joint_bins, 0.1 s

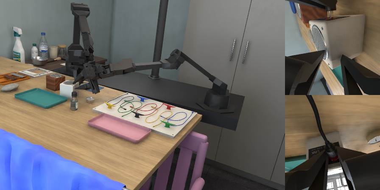R joints 48 9 119 -54 29 81, 416 -190 58, 64 12 -76, -18 98 1, 13. L joints 51 59 39 37 29 21, 481 -154 69, 28 -82 -51, 26 57 -78, 26. Camera 1532 618 515, -87 -35 -34, -40 91 11

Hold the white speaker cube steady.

128 128 128 128 128 128 10 128 128 128 128 128 129 94
